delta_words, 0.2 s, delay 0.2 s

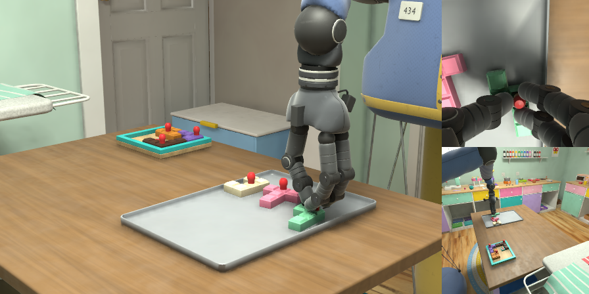R 145 364 1002, -1 100 0, 61 0 -79, 2, tips 0 -13 177, 15 12 178, -15 9 178. Camera 408, 0 27 96, 100 1 0

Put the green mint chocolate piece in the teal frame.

R up 8 close 1t500505498i500496499m500499499
